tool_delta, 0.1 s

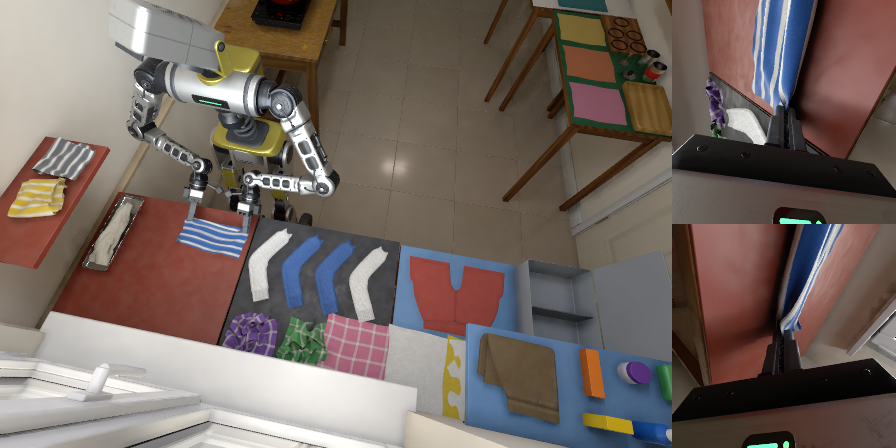R -555 1162 589, -27 56 -78, 39 -68 -63, 3. L -335 1178 542, -20 67 -71, 19 74 64, 3. Base. Camera 1980, 2 90 44, 100 -2 0

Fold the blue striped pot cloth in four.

R500506501498497482497 L500500500500500500498 B500500500
